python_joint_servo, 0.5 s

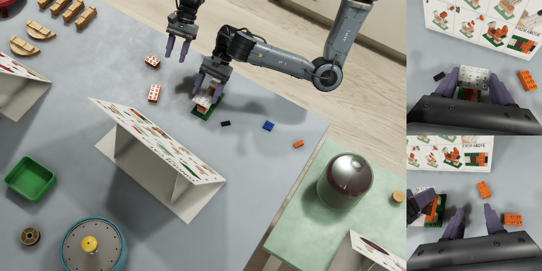R joints -17 -11 6 139 -28 -76 -171, 433 -195 113, 70 12 -71, 16 -99 0, 42. L joints 40 10 -63 103 -65 -94 -51, 496 -33 88, 75 2 -66, 3 -100 0, 63. Torso joints 490. Camera 1224 421 1484, -38 -24 -89, -54 84 0
right.servo_j([-0.303, -0.190, 0.096, 2.427, -0.491, -1.331, -2.993])
right.gripper.move(0.042)
left.servo_j([0.706, 0.177, -1.103, 1.803, -1.133, -1.639, -0.884])
left.gripper.move(0.063)
torso.move(0.490)

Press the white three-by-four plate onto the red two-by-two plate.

right.servo_j([-0.303, -0.191, 0.097, 2.426, -0.491, -1.332, -2.993])
left.servo_j([0.794, 0.200, -1.201, 1.753, -1.103, -1.558, -0.816])
left.gripper.move(0.052)
